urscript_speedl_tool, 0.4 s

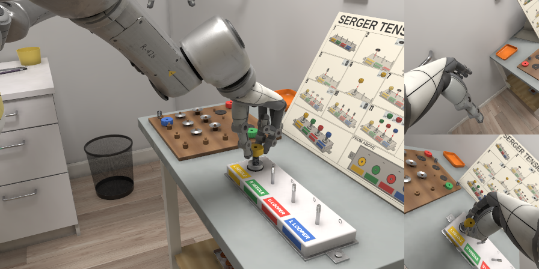R 85 334 675, 0 100 0, 77 0 64, 20, tips 16 33 134, 26 69 136, 7 68 135, -11 46 61. L -96 134 1251, 0 100 0, -97 0 -24, 104, tips 9 10 133, 25 -112 135, 6 -113 135, -11 -113 131. Base. Camera 1222, -2 41 91, 100 4 0

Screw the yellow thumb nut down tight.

speedl(in_tool([0.002, 0.002, 0.001, 0.00, 0.00, 0.83]), a=5) # right
rq_move(243) # right
set_thumb([0.000, -0.001, -0.002]) # right
set_index([0.000, 0.000, 0.000]) # right
set_middle([0.000, 0.000, 0.000]) # right
set_ring([0.000, 0.000, 0.000]) # right
speedl(in_tool([0.000, 0.000, 0.000, 0.00, 0.00, 0.00]), a=5) # left
rq_move(0) # left
set_thumb([0.000, 0.000, 0.000]) # left
set_index([0.000, 0.000, 0.000]) # left
set_middle([0.000, 0.000, 0.000]) # left
set_ring([0.000, 0.000, 0.000]) # left
set_base([0.000, 0.000, 0.000])
